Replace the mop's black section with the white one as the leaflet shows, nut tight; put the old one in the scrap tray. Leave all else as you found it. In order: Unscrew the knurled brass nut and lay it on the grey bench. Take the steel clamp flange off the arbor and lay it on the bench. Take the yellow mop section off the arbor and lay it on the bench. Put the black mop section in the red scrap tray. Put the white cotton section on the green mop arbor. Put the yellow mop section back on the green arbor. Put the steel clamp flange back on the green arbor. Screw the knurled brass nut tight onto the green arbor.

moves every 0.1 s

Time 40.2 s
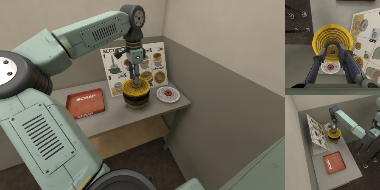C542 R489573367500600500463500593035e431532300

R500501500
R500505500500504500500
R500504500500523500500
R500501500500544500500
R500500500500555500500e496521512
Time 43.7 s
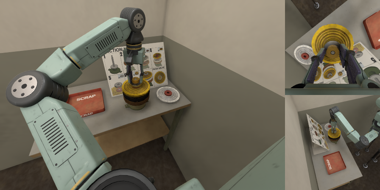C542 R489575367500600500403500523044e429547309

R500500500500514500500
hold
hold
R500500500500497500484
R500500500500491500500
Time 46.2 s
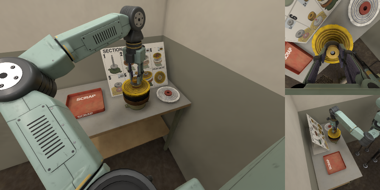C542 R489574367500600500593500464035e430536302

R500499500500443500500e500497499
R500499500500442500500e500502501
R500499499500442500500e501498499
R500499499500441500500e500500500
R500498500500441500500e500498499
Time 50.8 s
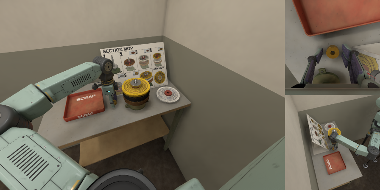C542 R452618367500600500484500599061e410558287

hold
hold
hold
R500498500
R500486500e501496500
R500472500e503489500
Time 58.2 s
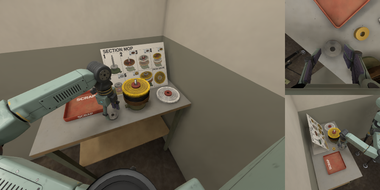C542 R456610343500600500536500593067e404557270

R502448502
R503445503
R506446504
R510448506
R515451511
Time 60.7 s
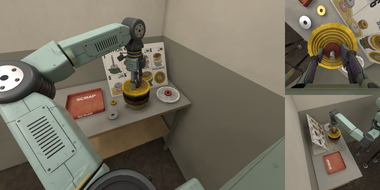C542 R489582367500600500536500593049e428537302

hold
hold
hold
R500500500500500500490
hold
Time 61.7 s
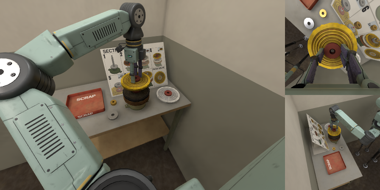C542 R489572367500600500536500593048e431533302

R500470500
R500481500
R500491500
hold
hold
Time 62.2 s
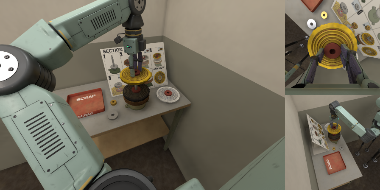C542 R489563367500600500536500593048e433529301

R489499494
R476498488e483505485
R463498480
R455498476
R450498473
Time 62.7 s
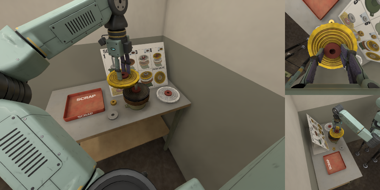C542 R473562358500600501536499593048e424531291

R449499473
R451500473
R451500473e479513465
R449499472
R449499473
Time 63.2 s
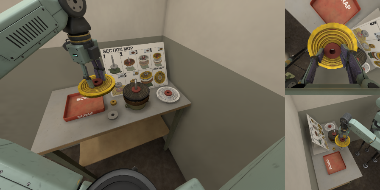C542 R447562344500600500536499593048e412537272

R450500474e489504461
R450501473e493499458
R451502474
R450504473e497502462
R450507474e500500463
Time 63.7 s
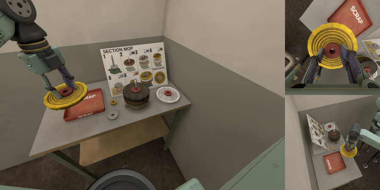C542 R423564332501600500536500593048e407540251

R451510474e500503466
R452514474e497511471
R454520475e501506471
R457527477e501508472
R461532479e498515476
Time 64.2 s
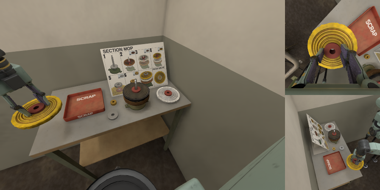C542 R396574318500600500536500593048e407543235

R468540483
R475547487e498517482
R485551492e501510484
R492554495
R497551498
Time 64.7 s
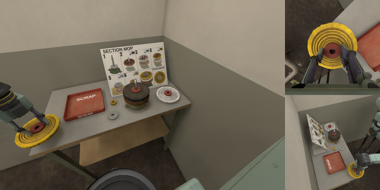C542 R387600313500600500536500593048e406552226

R499545500
R500532501
R501520500
R500509500
R500502500
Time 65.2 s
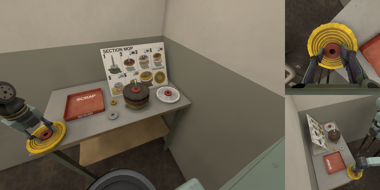C542 R387612313500600500536500593048e404559225

hold
hold
R500501500500500500516
hold
hold
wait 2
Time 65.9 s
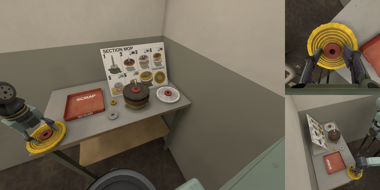C542 R387612313500600500536500593064e404559224

hold
R500492500
R500480500
R501465501
R503453501
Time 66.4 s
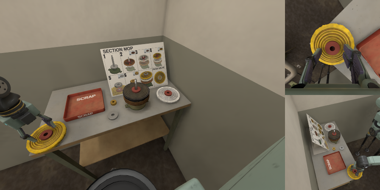C542 R387605313500600500536500593064e405555225

R507447504
R514447507
R522453512
R530457516
R537464520
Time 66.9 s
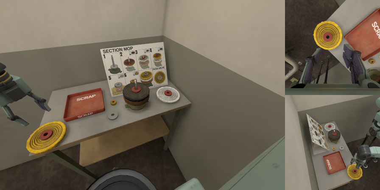C542 R396579317500600500536500593064e408542231

R541471523e503484523
R545478525e497496529
R547483525e497498531
R548488526
R549491526
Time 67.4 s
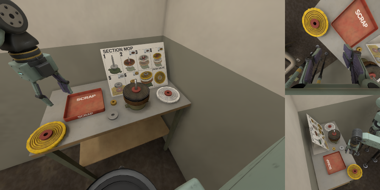C542 R419567330500600500536500593064e409536245

R549495526
R550497527e507489533
R549499527e503501540
R548500526e504503541
R550501527e509499541
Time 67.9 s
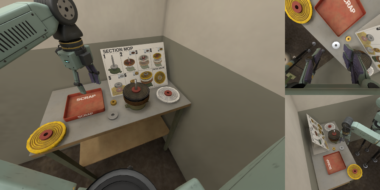C542 R442566342500600500536500593064e413532264

R549501526e510502544
R550502526e513503545
R549503527e518499542
R548503527e520502543
R549505526e520508546
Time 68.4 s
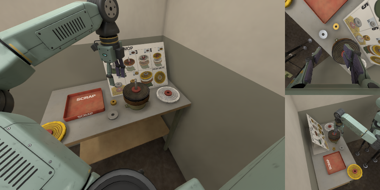C542 R468567356500600499536501593064e421532287

R546509525e522507542
R543512523
R530517516
R516525509
R504533503
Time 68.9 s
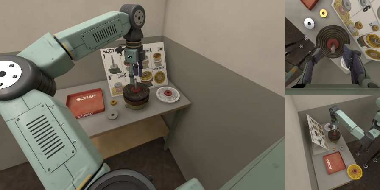C542 R489573367499600499536501593064e430535302

R500539500
R499536500
R499527500
R500514500
hold
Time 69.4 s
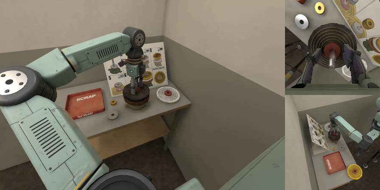C542 R489590367500600500536500593064e427541303

hold
hold
R500500500500500500477
hold
hold
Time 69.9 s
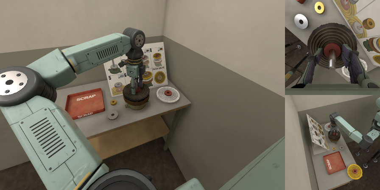C542 R489590367500600500536500593057e427541303

hold
hold
hold
hold
hold
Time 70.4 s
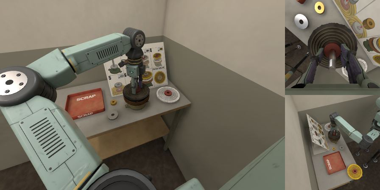C542 R489590367500600500536500593048e427541303

R500494500500500500490
R500484500
R500472500
R500464500e507488499
R500460500
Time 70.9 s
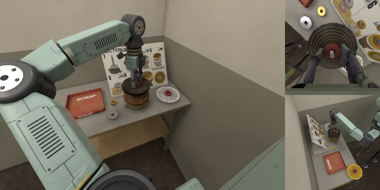C542 R489578367500600500536500593048e428537302

R500461500
R500463500
R500471500
R500482500
R500492500
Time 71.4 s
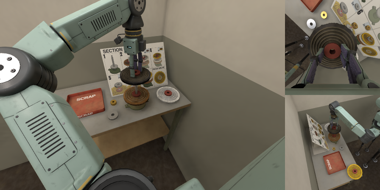C542 R489563367500600500536500593048e433531302

hold
hold
hold
R488499500
R474498500
R458497500
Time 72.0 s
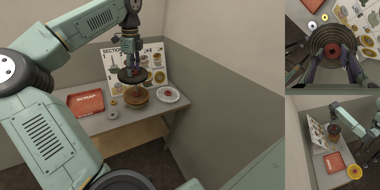C542 R484563367500600500536500593048e431531300

R450498500
R446499500
R446500500e482510485
R443499500
R445500500
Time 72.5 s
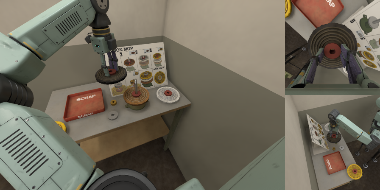C542 R457562367501600500536500593048e421535291

R445502500
R446505501
R446511501
R448518500
R453526500
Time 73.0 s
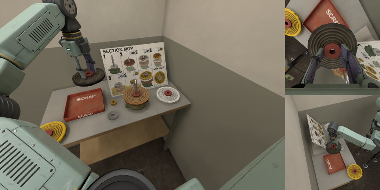C542 R428567368500600500536500593048e415540285

R458534500
R466542501
R475547500
R485551500
R492550500e489528494
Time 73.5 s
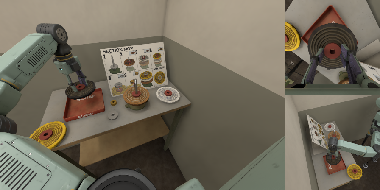C542 R412589368500600500536500593048e409552281

R497542500
R499530500
R500514500
hold
hold
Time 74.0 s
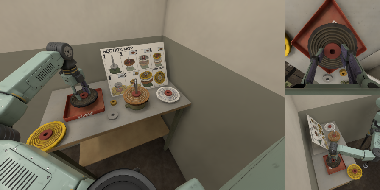C542 R411602368500600500536500593048e406559279

hold
hold
R496501495
R492503490
R493506491
R497510496
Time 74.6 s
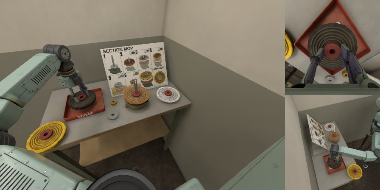C542 R409604365500600500536500593048e405560276

R499513500
R500515500
R500514500
R500512500
R500507500
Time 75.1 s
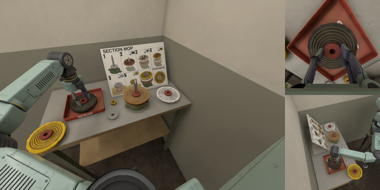C542 R409611365500600500536500593048e404563276

R500502500
hold
hold
R500501500500500500518
hold
hold
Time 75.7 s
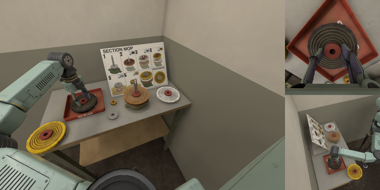C542 R409611365500600500536500593056e404563276

hold
hold
hold
R500492500
R500480500
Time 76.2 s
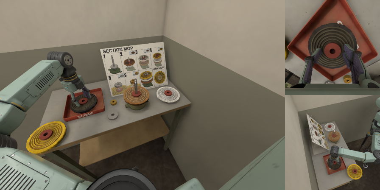C542 R409609365500600500536500593066e404563276

R502465501503500502500
R505453502509500506500
R511448502513500509500
R518447503515500510500e502477483
R525452506516500509500
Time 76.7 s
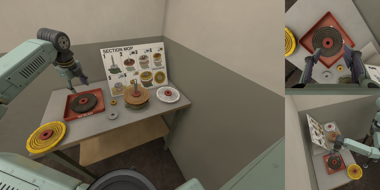C542 R415585366487597519537486592066e405552270

R533457507516500507500
R539464508516501506500
R545469509517501505500
R549475509518501504500
R551480509519502502500
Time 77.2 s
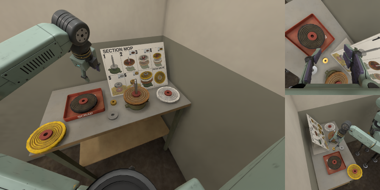C542 R437568370478585548540463584066e407543266

R554483510519503500500
R554487510519503498500e501501507
R555491510518503497500e501504513
R554494510517504495500e502505516
R555496510513505493500
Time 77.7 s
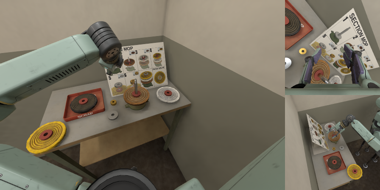C542 R462563375484568572542439567066e409543271

R556498509507505491500
R557500508500504490500e512505540
R556502508493504490500e518508551
R555505508487504491500e524502551
R556507508483504492500
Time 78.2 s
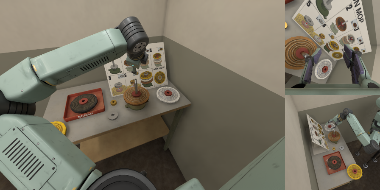C542 R494564379502574567535436569066e417544292

R555509507482503493500e537499551
R554511507482502494500e541508553
R554516507482502496500e544507549
R553520507482502498500e547502542
R549524506483501500500e547502536
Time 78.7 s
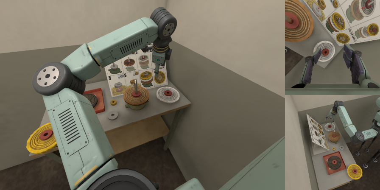C542 R520570383509590542534457584066e439545317

R545530505483501501500
R540537505483500502500
R533543504483500504500e543511524
R524547502483500505500e537514519
R515550501484500505500
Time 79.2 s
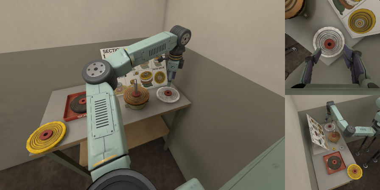C542 R540593385503600508536491593066e462550331

R507543500488500504500
R502532500494500502500
R500518500
R500508500
R500501500
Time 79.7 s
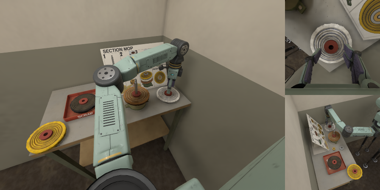C542 R541605385500600500536500593066e467557334

hold
hold
hold
R498508498
R497517496
R497520497
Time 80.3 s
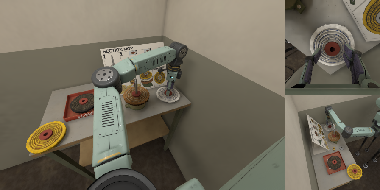C542 R540609384500600500536500593066e465558334

R499516499
R500508500
R500503500
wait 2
R500500500500500500475
hold
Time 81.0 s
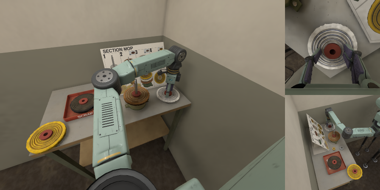C542 R540612384500600500536500593064e465560334

hold
hold
hold
hold
hold
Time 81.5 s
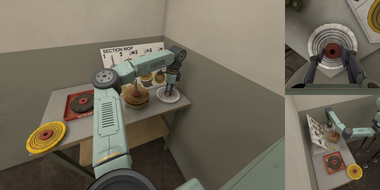C542 R540612384500600500536500593048e465560334

hold
R500493500500500500490
R500482500
R500473500
R500472499
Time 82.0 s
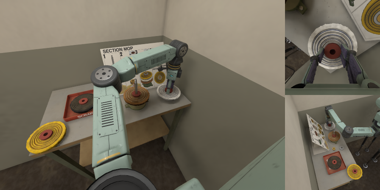C542 R540604384500600500536500593048e465557334

R500481500
R501491500
hold
hold
hold
R499487500
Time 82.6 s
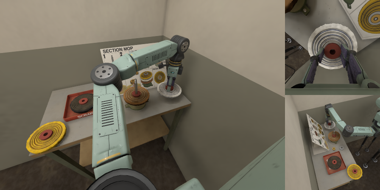C542 R540601384500600500536500593048e466554333

R499473500
R499459500
R497452499
R492447497
R486449495
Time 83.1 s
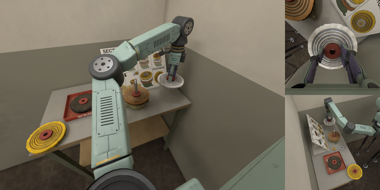C542 R538580383500600500536500593048e469544331

R478452493e494481490
R471458491
R463468488
R457477485
R452487484
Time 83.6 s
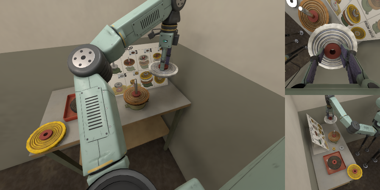C542 R522561378500600501536499593048e459536323

R450495484
R448500483
R450502483e460508479
R452506484
R458509486
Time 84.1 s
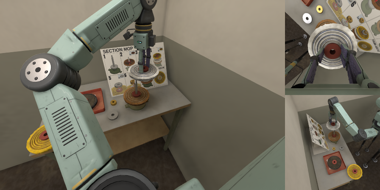C542 R499560370500600501536499593048e438539312

R473511491
R488512496
R497513499
R499512500e497500497
Re498499497
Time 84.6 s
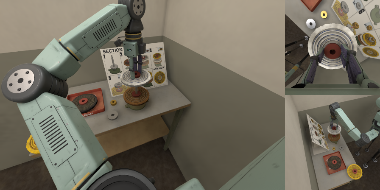C542 R489567367500600500536500593048e431542308

hold
hold
R500500500
R500502500
R500512500
R500522500
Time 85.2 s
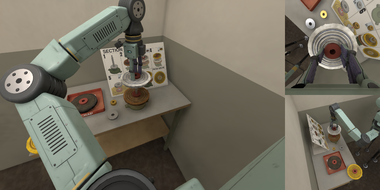C542 R489568367500600500536500593048e430542308

R500530500
R500533500
R500535500
R500533500
R500525500
